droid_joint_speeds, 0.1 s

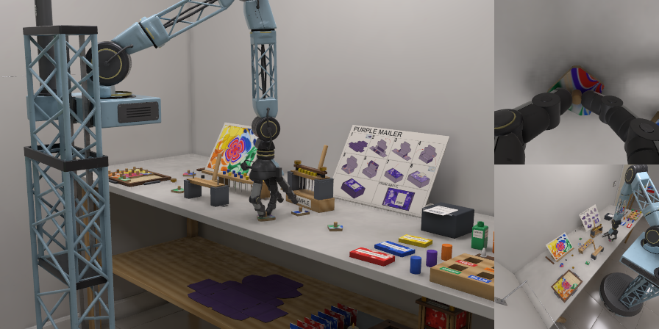R joints 32 55 0 123 -5 2 -36, 483 -255 33, 0 0 -100, 98 18 0, 8, tips 0 -17 176, 30 120 161, 0 15 179, -30 124 157. Torso joints 681. Camera -823 -1824 583, 61 77 -19, 79 -62 0

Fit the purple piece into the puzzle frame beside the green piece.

[0.01, -0.12, 0.01, 0.06, 0.00, 0.06, 0.00, 1.00, 0.000, 0.000, 0.000, 0.000, -0.034, 0.043, 0.000, -0.014, -0.014, 0.000, -0.012, 0.012, 0.001]
